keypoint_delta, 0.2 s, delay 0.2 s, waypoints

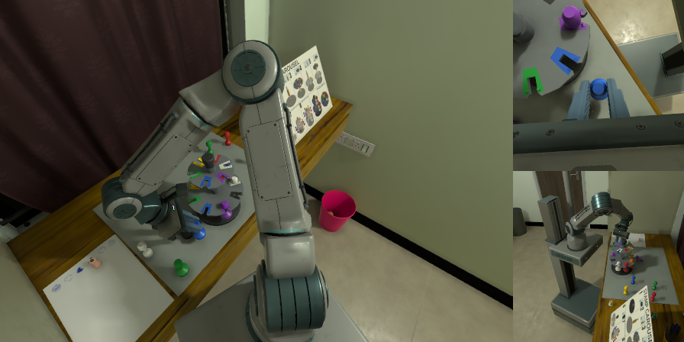R -169 592 323, 46 86 20, 41 0 -91, 21. Base. Camera 697, 0 75 66, 100 0 0

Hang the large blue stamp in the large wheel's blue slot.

R524480498467500524485500548 B500500500
